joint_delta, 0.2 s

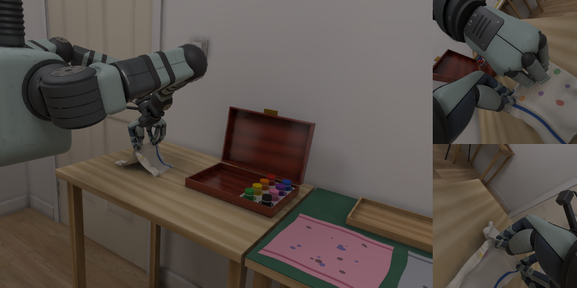R joints 105 8 61 84 25 -24 -94, 473 88 87, 1 0 -100, -7 100 0, 0, tips 12 32 104, 18 42 106, 3 42 106, -10 38 102. L joints 101 28 63 76 36 -35 -113, 552 86 87, 0 0 -100, -6 100 0, 0, tips 13 -29 105, 18 -41 105, 3 -40 105, -10 -38 102. Torso joints 691. Base. Camera -276 -797 470, 77 56 -30, 61 -79 8

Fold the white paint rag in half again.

R543479526492520474543500t508542472i497474485m502486492r500500500 L556534501530526480523500t506456471i496525484m502511493r500500500 B500500500
